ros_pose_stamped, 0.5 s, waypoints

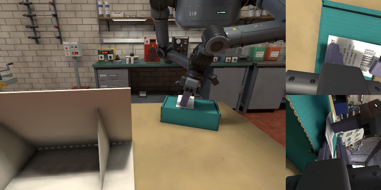R 254 -75 102, 94 -29 -20, 21 -2 98, 16. L 344 -96 94, 0 -25 -97, -99 11 -3, 0. Base. Camera 970 -147 364, -91 -19 -36, -21 98 -1
right_pose: {position: {x: 0.2543, y: -0.0753, z: 0.1021}, orientation: {x: 0.614, y: 0.474, z: 0.365, w: 0.515}}
right_gripper: {position: 0.0162}
left_pose: {position: {x: 0.3444, y: -0.0958, z: 0.0944}, orientation: {x: 0.659, y: -0.741, z: 0.096, w: 0.083}}
left_gripper: {position: 0.0000}
base: {forward: 0.0000, left: 0.0000, turn_left: 0.000}

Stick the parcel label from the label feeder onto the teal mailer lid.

right_pose: {position: {x: 0.2180, y: -0.0727, z: 0.1071}, orientation: {x: 0.611, y: 0.479, z: 0.369, w: 0.511}}
left_pose: {position: {x: 0.3444, y: -0.0940, z: 0.0902}, orientation: {x: 0.660, y: -0.741, z: 0.097, w: 0.083}}
left_gripper: {position: 0.0004}
base: {forward: 0.0002, left: 0.0001, turn_left: 0.000}
